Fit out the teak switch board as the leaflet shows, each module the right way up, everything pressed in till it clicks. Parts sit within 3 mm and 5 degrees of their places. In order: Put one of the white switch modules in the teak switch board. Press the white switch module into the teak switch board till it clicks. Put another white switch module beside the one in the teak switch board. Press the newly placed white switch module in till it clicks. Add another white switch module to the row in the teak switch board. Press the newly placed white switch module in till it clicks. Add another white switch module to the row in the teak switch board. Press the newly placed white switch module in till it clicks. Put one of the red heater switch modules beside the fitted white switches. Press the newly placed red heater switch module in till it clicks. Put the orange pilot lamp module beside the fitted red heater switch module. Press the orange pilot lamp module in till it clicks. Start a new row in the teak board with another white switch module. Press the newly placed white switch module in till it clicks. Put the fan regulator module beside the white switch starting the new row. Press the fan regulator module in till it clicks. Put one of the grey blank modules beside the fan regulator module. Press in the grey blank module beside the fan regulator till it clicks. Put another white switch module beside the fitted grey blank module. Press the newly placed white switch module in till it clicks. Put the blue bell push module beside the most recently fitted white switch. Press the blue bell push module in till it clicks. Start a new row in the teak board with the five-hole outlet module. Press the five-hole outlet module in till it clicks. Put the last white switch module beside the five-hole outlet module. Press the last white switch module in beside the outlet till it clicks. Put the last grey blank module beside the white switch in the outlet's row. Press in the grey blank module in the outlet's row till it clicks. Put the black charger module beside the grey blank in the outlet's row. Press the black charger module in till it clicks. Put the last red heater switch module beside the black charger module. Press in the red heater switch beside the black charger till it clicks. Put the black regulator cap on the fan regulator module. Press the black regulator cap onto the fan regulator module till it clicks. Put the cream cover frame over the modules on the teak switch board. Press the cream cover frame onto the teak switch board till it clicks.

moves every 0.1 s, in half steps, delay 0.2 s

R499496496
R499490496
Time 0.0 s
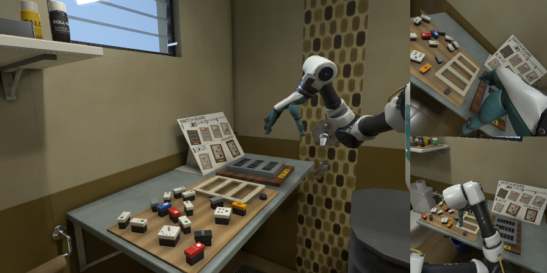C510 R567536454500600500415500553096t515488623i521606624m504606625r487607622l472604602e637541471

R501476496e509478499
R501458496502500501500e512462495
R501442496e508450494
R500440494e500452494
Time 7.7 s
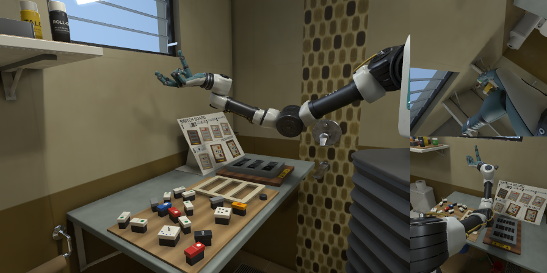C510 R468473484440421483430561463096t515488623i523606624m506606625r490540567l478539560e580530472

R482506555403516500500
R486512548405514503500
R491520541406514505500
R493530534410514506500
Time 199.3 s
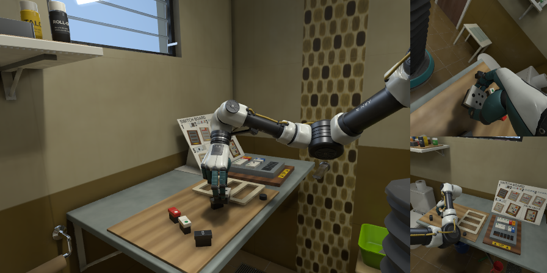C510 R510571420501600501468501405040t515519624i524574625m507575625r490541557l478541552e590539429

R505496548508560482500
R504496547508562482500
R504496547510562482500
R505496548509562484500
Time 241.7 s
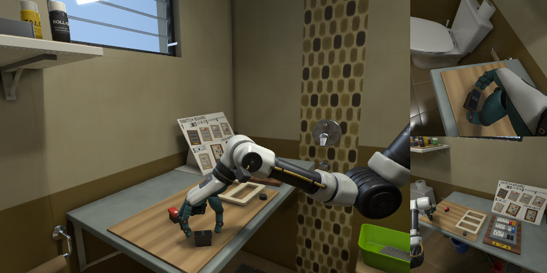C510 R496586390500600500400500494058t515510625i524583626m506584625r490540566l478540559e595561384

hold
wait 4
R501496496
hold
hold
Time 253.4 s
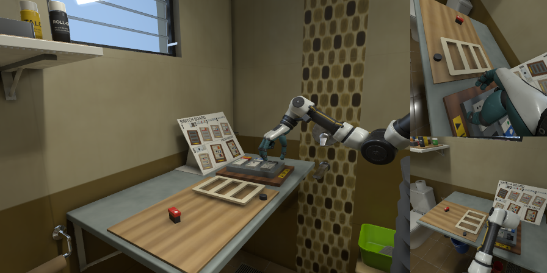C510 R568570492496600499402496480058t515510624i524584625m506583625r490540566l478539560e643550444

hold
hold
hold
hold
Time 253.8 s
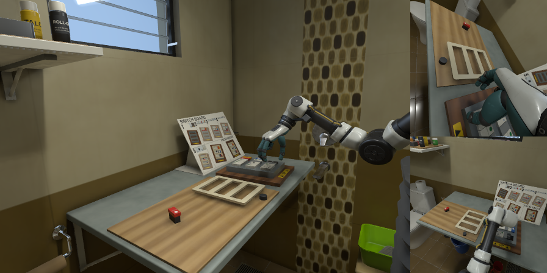C510 R567570491495600499403495477058t515510624i524584625m506583625r490540566l478539560e642550444

hold
B503506505
B509516515
B515528526
B520539535
B524548542
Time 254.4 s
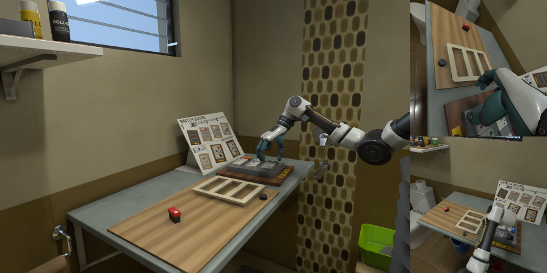C510 R561569487495600498403494475058t515510624i524584625m506583625r490540566l478539560e632550441

B527554548
B528557551
B528558553
B527555550
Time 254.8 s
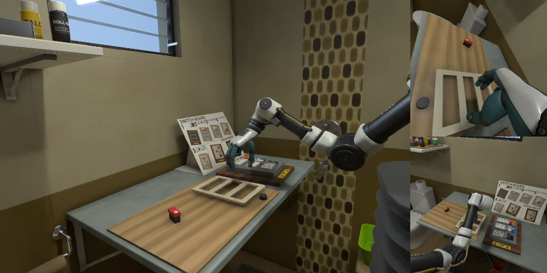C510 R522570464495600498407495463058t515510624i524584625m506583625r490540566l478539560e598550427

B526551547
B522544540
B518536532
B512524521
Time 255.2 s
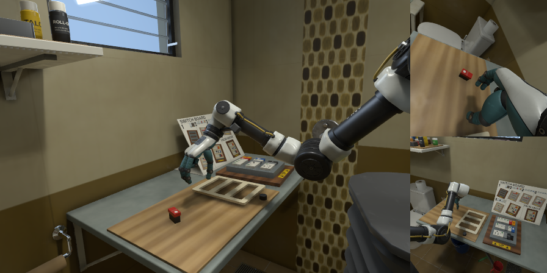C510 R485570434496600497414495450058t515510624i524584625m506583625r490540566l478539560e567550410

B506512511
hold
hold
hold
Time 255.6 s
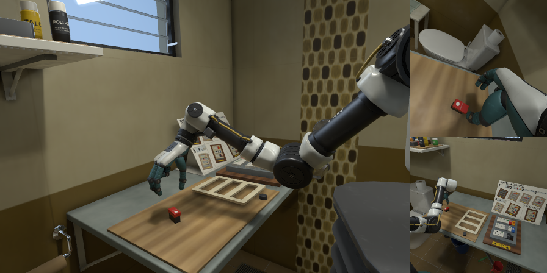C510 R471570421496600497417496445058t515510624i524584625m506583625r490540566l478539560e559550404

hold
hold
hold
hold
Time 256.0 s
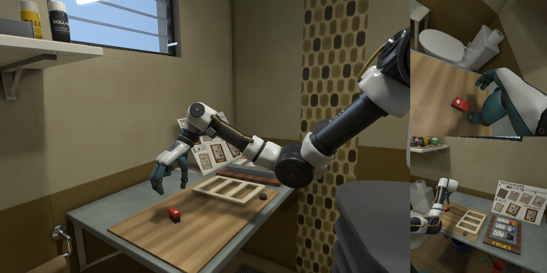C510 R473570422496600497417495445058t515510624i524584625m506583625r490540566l478539560e558550404

hold
hold
hold
R505518497t500502500i500497500m500498500
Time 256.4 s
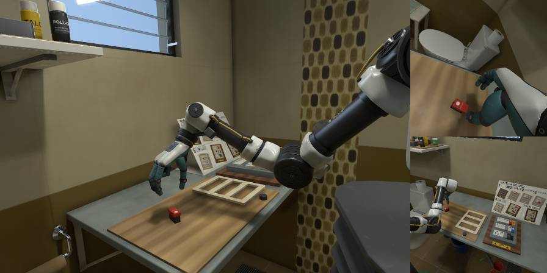C510 R472570422496600497417495445058t515510624i524584625m506583625r490540566l478539560e558550404

R509538497t500505500i500495500m500495500
R511550497i500495500m500495500
R507544498t500504500i500495500m500495500
R503540499t500499500i499500500m500499500
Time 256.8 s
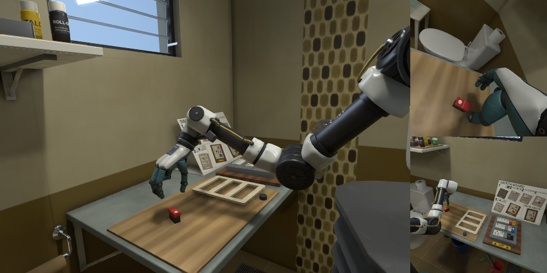C510 R473575422496600497417495445052t515513625i524580625m506580625r490540566l478539560e561552403

R501536498t501510499i499495500m500495499r500500499l501500499
R501530496t500503500i500499500m500499500r500500501l501500500
R503524497t501511499i500494500m500494499r500500499l500500499
R503518499t500498500i500501500m500501500r500500501l500499500
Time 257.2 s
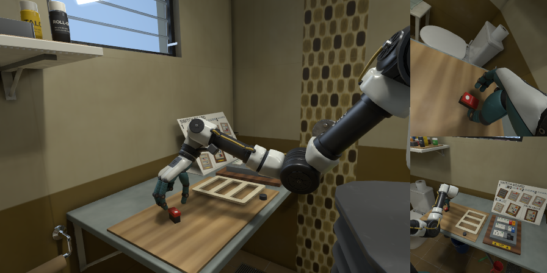C510 R474582422496600497417495445045t515516624i523577625m506577625r490540566l479539559e562553402

R501514498
R501506498l500500501
hold
hold
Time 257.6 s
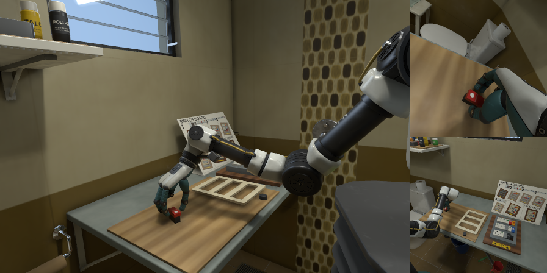C510 R474588422496600497417495445041t515519624i523576625m506575625r490540566l479539559e562554401

Rt500506500i500494500m500495500
Rt500512500i500488500m500489500
Rt500512500i500489500m500489500
Rt500510500i500490500m500489500
Rt500503499i500498499m500498499r500500499l500500499
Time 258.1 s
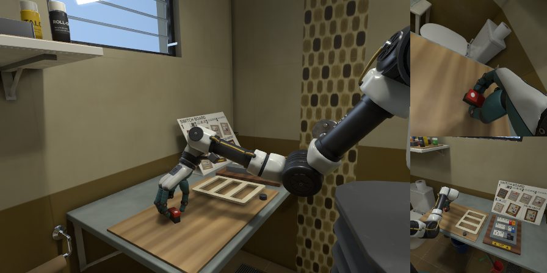C510 R474588422496600497417495445031t515524624i523570625m506570625r490540567l478539560e562554401

Rt501510497i499495498m500497498r500500497l500500497
Rt502519493i499493497m500494496l501500497
Ri499491498m500493497r500500497
Rt501519494i499490497m499491497r500500497l501501498
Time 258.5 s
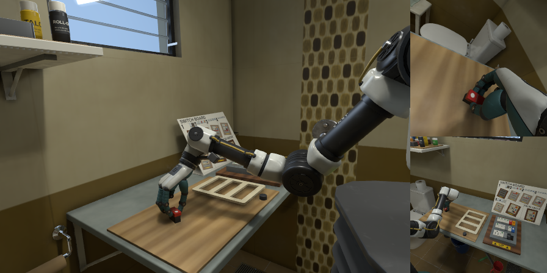C510 R474588422496600497417495445019t515530624i523564625m506564625r490540565l478539559e562554401

Rt501518494i499489497r500500497l501501498
Rr500500497l500500498
Rr500500497l500500498
hold
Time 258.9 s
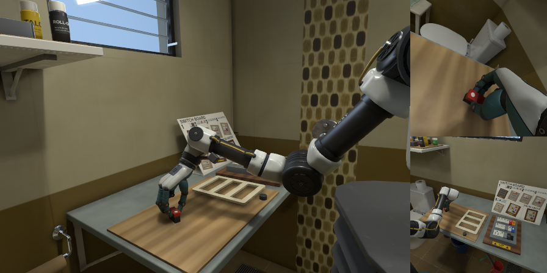C510 R474588422496600497417495445017t515531624i524564625m506564625r490540561l479540555e562554401

Rr500501497l500501498
hold
hold
R501494496r499501499l500501499
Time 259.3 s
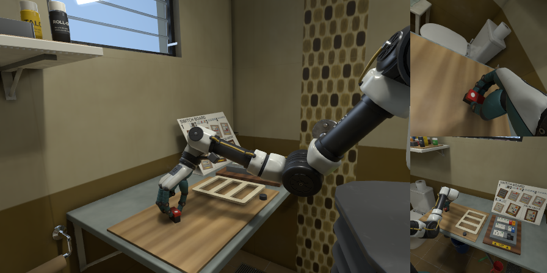C510 R474588422496600497417495445017t515531624i524564625m506564625r490541558l479541553e562554401

R501474496
R503448499
R504420501502502501500t502518494r500502499l500500499
R506406506500508500500
R519428527500526500500
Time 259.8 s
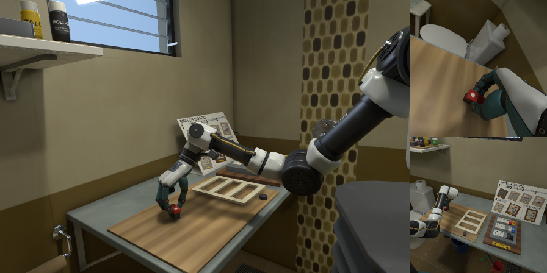C510 R474584422496600497417495445017t515531624i524564625m506564625r490542557l478542551e562553402

R535460553500546500500
R545486567500558500500
R549492570500564500500
R549496570500564500500
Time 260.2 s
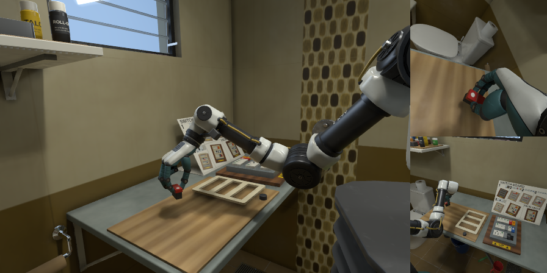C510 R478570430495600499406495465017t515531624i524564625m506564625r490543556l478542551e571552410

R546496572500564500500
R546498572500566500500
R546498572500566500500
R548498572502564501500
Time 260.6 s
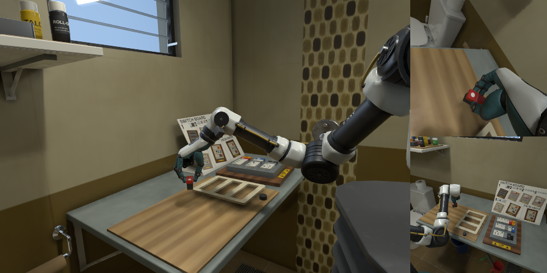C510 R487569445495600500400495508017t515531624i524563625m506564625r490543556l478542551e584551416

R548496572502564501500
R548496572500566500500
R546496572500566500500
R546496572501564498500
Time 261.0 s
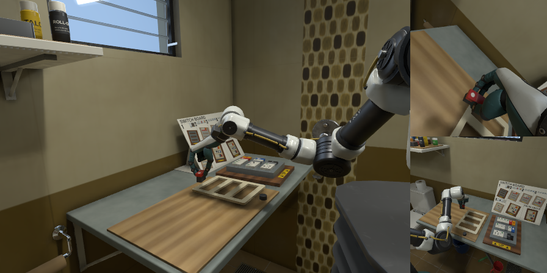C510 R496570458495600502411495546017t515531624i524563625m506564625r490543556l478542551e591549418

R548498572501566498500
R546496572503566499500
R546498572502566501500
R546498572500564500500
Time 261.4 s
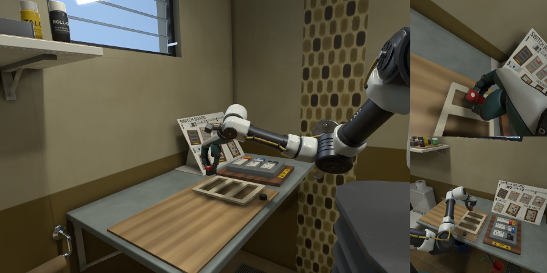C510 R505570473497600504440495580017t515531624i524563625m506564625r490543556l478542551e592547420

R546498572501564498500
R546496572501564498500
R545496569501562498500
R537496556500552500500
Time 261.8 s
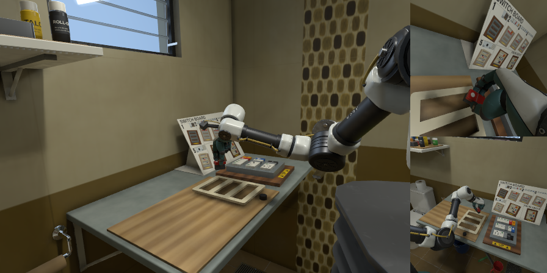C510 R514570488498600505481495598017t515531624i524563625m506564625r490543556l478542551e587545421

R528498538500538500500
R515498518501522498500
R507496504
hold
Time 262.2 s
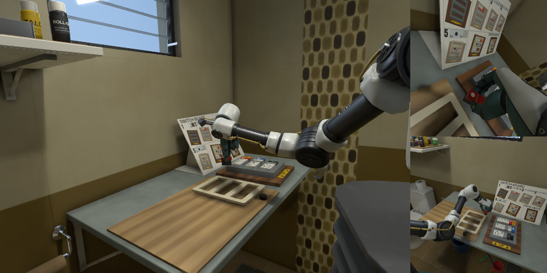C510 R521570500500600505517495598017t515531624i524563625m506564625r490543556l478542551e578542422

Ri498489496
hold
B501499496
B505496484
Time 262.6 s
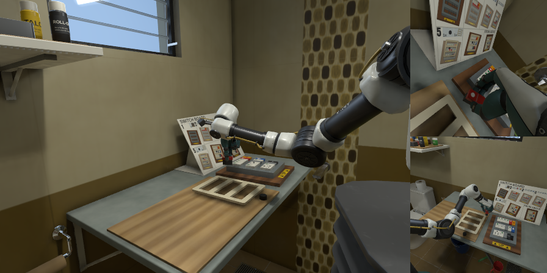C510 R522570501501600505521495598017t515531624i524563625m506564625r490543556l478542551e576542422

B511493467
B516489451
B519486440
B521484434
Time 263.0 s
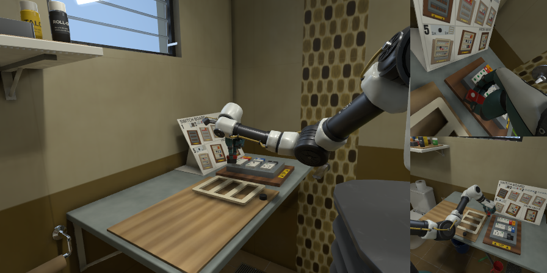C510 R530569506501600505525494597017t515531624i523563625m506564625r490543556l478542551e580542425

B521484432
B519485437
B516488447
B512492462
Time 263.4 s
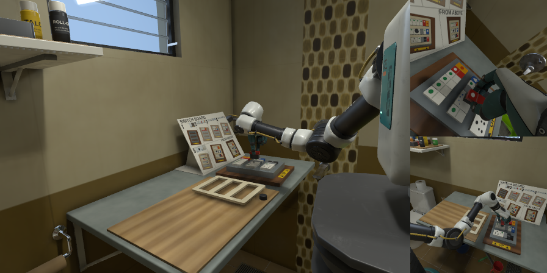C510 R559570522503600505543495590017t515531624i523563625m506564625r490543556l478542551e594542433

B507496479
hold
hold
hold
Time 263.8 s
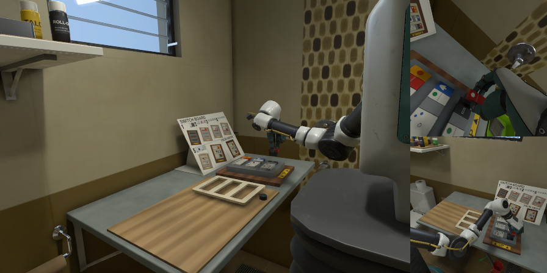C510 R580570529503600504553495585017t515531624i523563625m506564625r490543556l478542551e604542436

hold
R500502500
R504518501499502502500
R506536502499504502500
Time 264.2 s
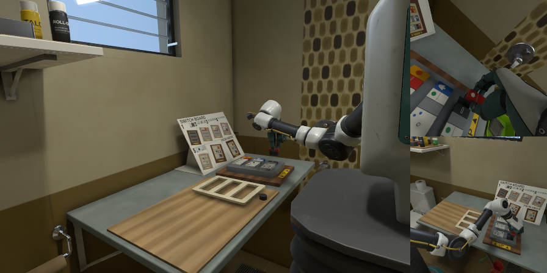C510 R580569529503600505553495585017t515531624i523563625m506564625r490543556l478542551e604542436

R506540500499504502500
R503530497
R501514496
hold
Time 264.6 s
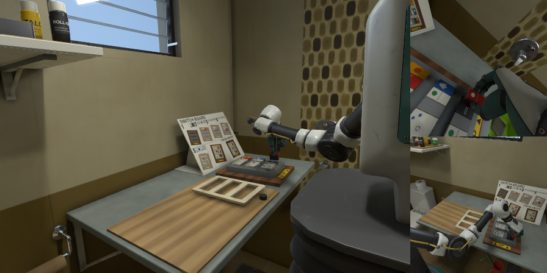C510 R581576530502600504555496584017t515531624i523563625m506564625r490543556l478542551e603543435

R499496497502500501500
hold
hold
hold
